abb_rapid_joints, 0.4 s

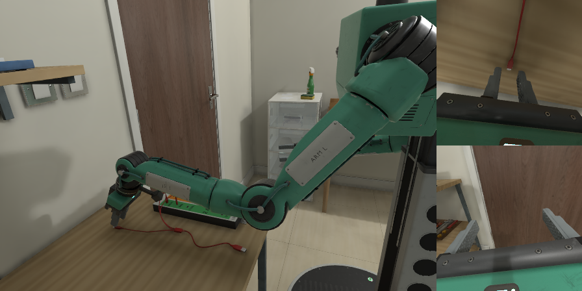R joints -44 -4 22 113 -53 31 -126, 330 -349 22, 99 9 -7, 9 -99 11, 110. L joints 39 12 -16 64 16 -74 8, 789 278 38, 44 -1 -90, 2 100 0, 27. Torso joints 716. Base. Camera 276 839 517, 28 -89 -35, -96 -27 -6
T_ROB_R: MoveAbsJ [-43.7,-4.4,22.2,113.5,-52.9,31.4,-126.2], vmax, fine, tool0;
T_ROB_R: g_MoveTo 110.0;
T_ROB_L: MoveAbsJ [38.6,12.1,-15.6,64.4,15.8,-73.6,7.8], vmax, fine, tool0;
T_ROB_L: g_MoveTo 27.4;
Set_torso [715.7];
Set_base [0.0,0.0,0.0];

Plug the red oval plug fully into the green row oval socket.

T_ROB_L: MoveAbsJ [38.3,11.6,-16.0,61.3,15.2,-70.2,7.4], vmax, fine, tool0;
Set_base [0.0,0.1,0.0];
